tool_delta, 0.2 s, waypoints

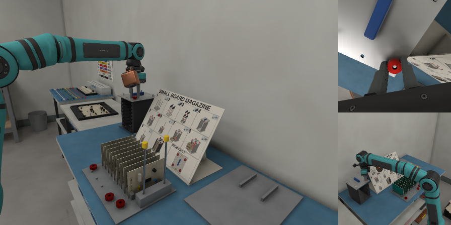R -170 245 980, 1 100 1, 100 -1 -10, 24. Base. Camera 463, 1 32 95, 100 -4 0

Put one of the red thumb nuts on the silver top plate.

R499499500501500535490
